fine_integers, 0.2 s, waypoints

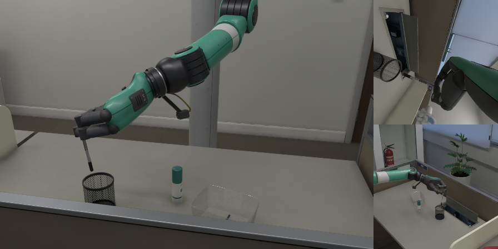R 182 -726 221, -78 -52 -35, 57 -82 -3, 0, tips 25 47 133, 28 66 136, 9 56 79. Camera 831 -1053 525, -65 65 -40, 70 71 1
18217,-72569,22108,22341,7263,-15726,0,2477,4748,13330,2753,6647,13576,904,5564,7876

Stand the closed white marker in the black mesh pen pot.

18217,-72569,21574,22311,7220,-15774,0,2574,5457,13021,2949,5751,12975,905,5502,7904
